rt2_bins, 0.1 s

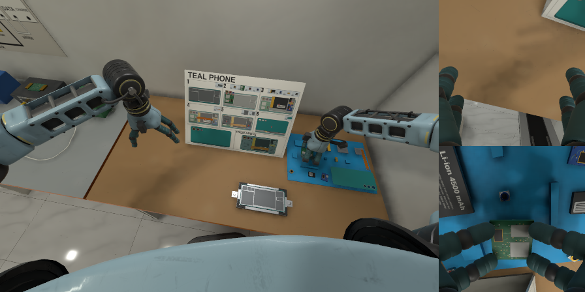R 425 -402 25, 0 0 -100, -91 41 0, 29, tips 19 -23 109, 19 23 109, -19 23 109, -19 -23 109. L 462 160 189, 0 0 -100, 0 -100 0, 112, tips 19 66 131, 19 -66 131, -19 -66 131, -19 66 131. Base. Camera 121 -9 665, 51 -6 -86, -11 -99 0

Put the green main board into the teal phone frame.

0 126 131 131 128 128 124 222 128 128 128 128 128 128 128 128 128 128 128 128 128 128 128 128 128 128 0 128 128 128 128 128 128 128 128 128 128 128 128 128 128 128
